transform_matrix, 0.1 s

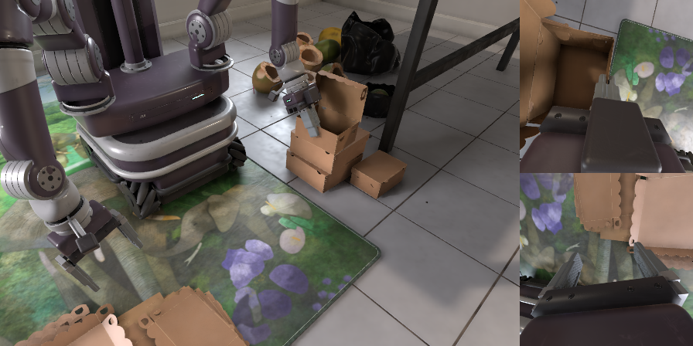R 438 -327 192, 16 22 -96, 19 -96 -19, 94. L 423 265 228, 57 3 -82, 7 -100 1, 4. Camera 914 -387 740, -57 52 -64, 67 74 1
right matrix: 0.968 0.192 0.159 0.438 0.155 -0.963 0.219 -0.327 0.195 -0.187 -0.963 0.192; gripper: 0.094
left matrix: 0.820 0.066 0.569 0.423 0.058 -0.998 0.032 0.265 0.570 0.007 -0.822 0.228; gripper: 0.004

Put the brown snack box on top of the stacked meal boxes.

right matrix: 0.969 0.192 0.158 0.437 0.155 -0.963 0.220 -0.326 0.194 -0.188 -0.963 0.191
left matrix: 0.822 0.014 0.569 0.395 0.015 -1.000 0.003 0.310 0.569 0.007 -0.822 0.225; gripper: 0.000
